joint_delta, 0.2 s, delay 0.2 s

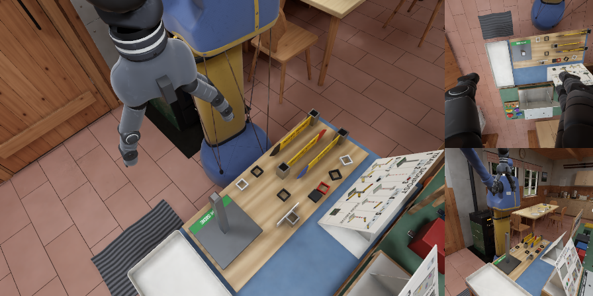R joints -18 139 28 106 -76 44 41, 668 -453 1542, -1 0 -100, 0 100 0, 152, tips 0 -92 177, 15 90 178, -15 90 178. Torso joints 922. Base. Camera 961 -498 1922, -49 20 -85, 51 85 -10

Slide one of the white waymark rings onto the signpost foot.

R487506502488505501498500i500500500m500500500 B442541395
